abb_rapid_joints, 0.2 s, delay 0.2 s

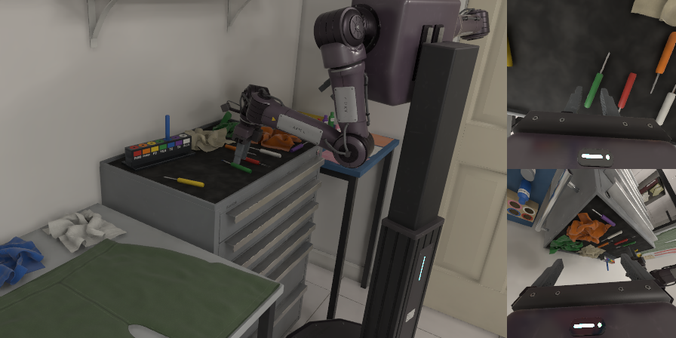R joints 66 94 -86 132 -31 10 64, 404 -190 1158, 35 66 -67, -88 47 0, 110. L joints -16 -9 18 123 -52 -95 -125, 371 256 1004, 19 8 -98, 41 -91 1, 34. Torso joints 930. Base. Camera -652 1168 1545, 67 -64 -39, -67 -74 7
T_ROB_R: MoveAbsJ [66.0,93.7,-85.5,132.0,-31.0,9.9,64.2], vmax, fine, tool0;
T_ROB_R: g_MoveTo 110.0;
T_ROB_L: MoveAbsJ [-16.2,-9.4,18.0,123.1,-52.0,-95.0,-124.6], vmax, fine, tool0;
T_ROB_L: g_MoveTo 34.4;
Set_torso [930.0];
Set_base [0.0,0.0,0.0];

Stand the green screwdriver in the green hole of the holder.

T_ROB_L: MoveAbsJ [-20.6,-9.4,18.4,125.5,-54.0,-88.8,-137.5], vmax, fine, tool0;
Set_base [-0.1,0.0,0.0];
